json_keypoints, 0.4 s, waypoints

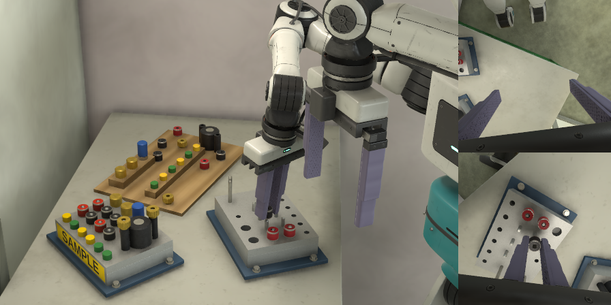R 369 -280 102, 4 -13 -99, 96 28 0, 21. L 437 57 344, 0 0 -100, 0 100 0, 128. Base. Camera 946 826 894, -36 -80 -47, -91 40 1
{"right": {"points": [364.2, -264.0, 220.8, 349.4, -285.5, 101.9, 388.8, -274.1, 102.0]}, "left": {"points": [436.7, 57.1, 464.4, 436.9, 131.1, 344.4, 436.9, -16.9, 344.4]}, "base": [0.0, 0.0, 0.000]}

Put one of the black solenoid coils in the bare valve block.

{"right": {"points": [363.3, -263.7, 211.1, 352.8, -284.1, 92.2, 383.6, -275.1, 92.3]}}
